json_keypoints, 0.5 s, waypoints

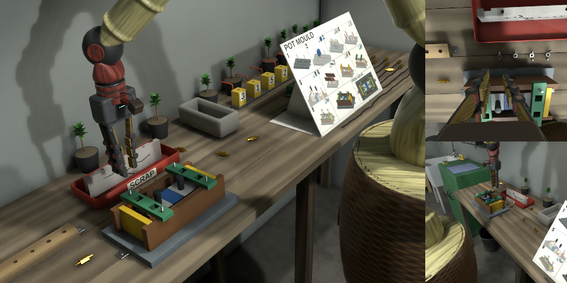R 678 115 140, -1 0 -100, -37 -93 0, 26. Camera 144 901 693, 32 -81 -49, -94 -33 -7
{"arm": {"points": [679.1, 114.2, 260.0, 686.8, 136.1, 140.0, 670.0, 93.3, 140.0]}}

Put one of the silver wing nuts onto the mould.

{"arm": {"points": [699.8, 95.1, 190.0, 708.5, 116.3, 70.0, 692.1, 73.3, 70.0]}}
